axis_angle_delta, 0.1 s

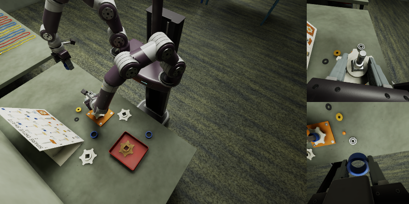R 325 -395 315, 0 1 -100, -3 -100 -1, 47. L 390 -167 223, -19 -79 -58, -97 23 0, 47. Base. Camera 585 408 1001, -45 -27 -85, -57 82 4

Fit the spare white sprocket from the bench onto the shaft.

right position: 0.0 0.0 0.0; gripper: 3.7
left position: 0.0 0.0 -3.3; rotation: 0.12 -0.51 0.85 0.2; gripper: 3.7
